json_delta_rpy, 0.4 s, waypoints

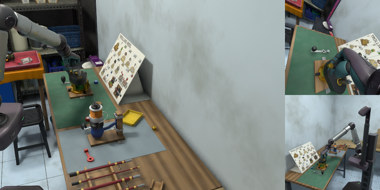R 324 438 129, 1 1 -100, 27 96 1, 8, tips 16 31 125, 15 63 127, 6 44 69, -10 41 63, -21 41 57. Base. Camera 639 -1053 794, 5 88 -48, 100 -5 3

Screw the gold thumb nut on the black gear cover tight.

{"arm": {"position": {"x": -1.0, "y": 0.8, "z": -0.1}, "rotation": {"roll": -0.2, "pitch": 0.4, "yaw": 0.0}, "grip": 0.10, "thumb": {"thumb_x": -12.1, "thumb_y": -0.3, "thumb_z": -0.1}, "index": {"index_x": 11.0, "index_y": -0.5, "index_z": -0.2}, "middle": {"middle_x": 0.0, "middle_y": -0.1, "middle_z": -0.8}, "ring": {"ring_x": -0.1, "ring_y": -0.1, "ring_z": -1.3}, "little": {"little_x": 0.1, "little_y": 0.1, "little_z": -0.4}}, "base": {"forward": -0.3, "left": 0.6, "turn_left": 0.0}}
